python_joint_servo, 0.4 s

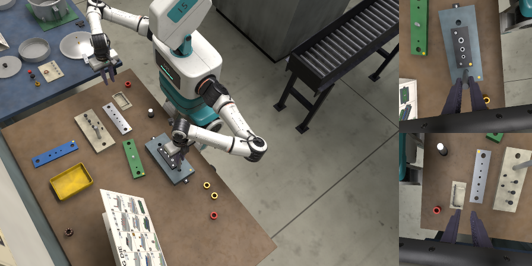R joints 104 52 -82 121 -72 101 -19, 360 -200 181, 0 0 -100, 100 1 0, 25. L joints 124 83 -107 131 -76 100 -41, 309 339 147, 0 0 -100, -100 -1 0, 17. Torso joints 355. Base. Camera 693 858 1453, -35 -38 -86, -80 59 7
right.servo_j([1.822, 0.906, -1.433, 2.115, -1.260, 1.769, -0.331])
right.gripper.move(0.025)
left.servo_j([2.171, 1.456, -1.861, 2.289, -1.319, 1.752, -0.718])
left.gripper.move(0.017)
torso.move(0.355)
base.move(0.000, 0.000, 0.000)

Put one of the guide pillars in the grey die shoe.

right.servo_j([1.822, 0.905, -1.433, 2.115, -1.260, 1.769, -0.330])
left.servo_j([2.158, 1.472, -1.866, 2.302, -1.341, 1.746, -0.724])
left.gripper.move(0.008)
